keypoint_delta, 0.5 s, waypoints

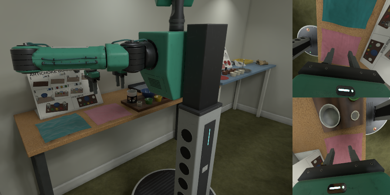R -173 357 1188, 0 100 0, 62 0 -79, 46. L -318 354 1066, 0 100 0, -63 0 77, 46. Base. Camera 523, 0 35 94, 100 1 0

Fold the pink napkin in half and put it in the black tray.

R492635483501501500498501499 L486640489502501501499501499 B500501500
